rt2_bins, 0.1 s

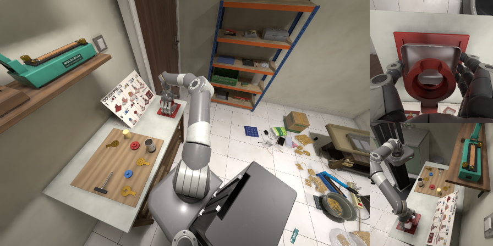R 654 -361 847, 0 -1 -100, -45 89 0, 126, tips 0 -78 176, 30 71 178, 0 71 178, -30 72 178. Base. Camera -7 103 1627, 44 -43 -79, -71 -71 0

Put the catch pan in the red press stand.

0 128 128 128 128 128 128 47 128 124 128 128 142 125 128 132 128 128 138 126 128 128 128
